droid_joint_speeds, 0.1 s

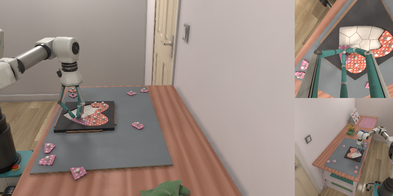R joints 97 67 -78 134 93 -98 53, 493 -264 41, 3 -2 -100, 97 25 2, 11, tips 0 -11 198, 11 7 199, -11 7 199. Torso joints 207. Base. Camera 660 -1166 535, 14 90 -42, 99 -13 4

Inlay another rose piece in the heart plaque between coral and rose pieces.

[0.15, -0.21, 0.08, 0.05, 0.21, -0.12, 0.29, 0.80, 0.000, -0.051, 0.002, 0.041, 0.026, 0.000, -0.042, 0.023, 0.000, 0.001, 0.000, 0.000, 0.00]
